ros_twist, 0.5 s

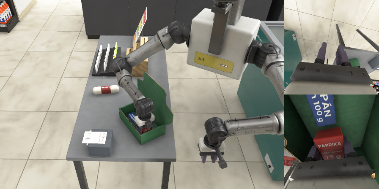R 445 -205 33, 0 0 -100, -89 46 0, 56. L 563 175 189, 0 0 -100, 53 -85 0, 30. Base. Camera 1285 287 1108, -65 -39 -65, -52 85 0

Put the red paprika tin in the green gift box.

right_twist: {linear: {x: 0.000, y: 0.001, z: -0.011}, angular: {x: 0.00, y: -0.01, z: 0.00}}
right_gripper: {position: 0.071}
left_twist: {linear: {x: 0.000, y: 0.000, z: 0.000}, angular: {x: 0.00, y: 0.00, z: 0.00}}
left_gripper: {position: 0.030}
cmd_vel: {linear: {x: 0.000, y: 0.000}, angular: {z: 0.000}}
